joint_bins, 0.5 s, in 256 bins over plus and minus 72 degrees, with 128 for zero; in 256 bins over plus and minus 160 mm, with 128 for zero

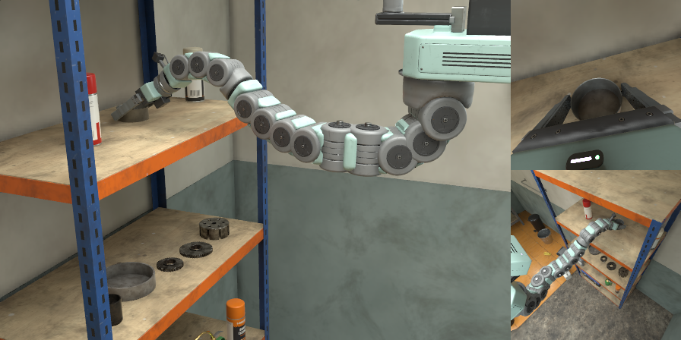R joints -24 31 19 9 9 -24 -10, 986 -35 1395, 83 -3 -55, -3 -100 0, 110. Torso joints 406. Base. Camera -90 1405 1762, 40 -86 -30, -91 -42 -2

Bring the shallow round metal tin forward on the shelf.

128 128 128 128 128 128 128 150 128 128 128 128
